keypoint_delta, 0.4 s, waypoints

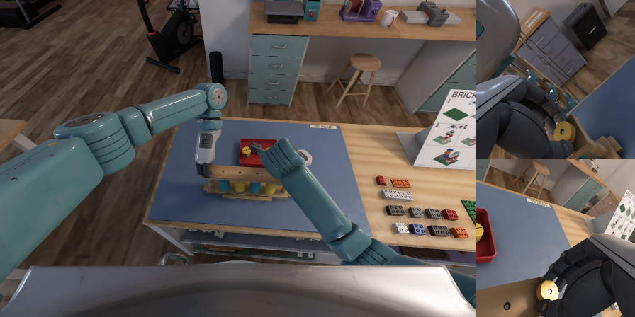R 165 529 299, 0 100 0, 82 0 58, 19, tips 13 28 124, 24 62 126, 6 62 125. L -96 528 320, 0 100 -1, 8 1 100, 18, tips 13 -30 124, 24 -64 125, 6 -60 124. Base. Head 0 56. Camera 686, 0 83 56, 100 0 0

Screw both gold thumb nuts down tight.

R498500501512501512489501490t509517495i498490496m500493497 L497500500498500486501500517t498482494i499511496m500505498 B500500500 E500500
